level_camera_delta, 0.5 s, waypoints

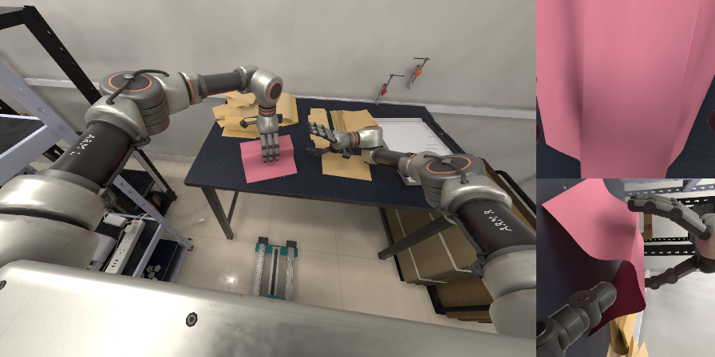R 167 484 540, -98 17 -5, -17 -99 -1, 89, tips 0 -17 145, 23 91 138, 0 90 138, -23 91 138. L -4 483 551, -1 100 3, -19 -3 98, 126, tips 0 74 144, 23 -73 146, 0 -75 145, -23 -76 145. Camera 1319, 0 79 62, 100 0 0

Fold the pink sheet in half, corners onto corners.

R500500500500500500499t500500500i500500500r500500500 L500507502511500502483t500492501i500517501m500515501r500515501
